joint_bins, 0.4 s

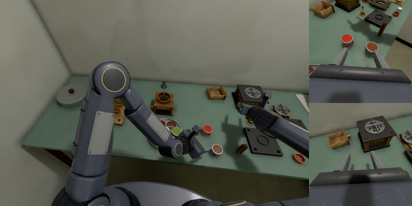R joints 72 53 68 107 46 -37 75, 587 -412 129, 81 -15 -57, -18 -98 0, 57. L joints -21 57 24 124 14 -41 131, 373 -176 99, 47 -69 -55, -83 -55 -1, 72. Torso joints 508. Base. Head 7 49. Camera 50 8 719, 64 8 -76, 12 -99 0

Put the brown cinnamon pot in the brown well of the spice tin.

128 128 128 128 128 128 128 132 120 144 132 106 122 151 117 167 128 128 128 128 128 128
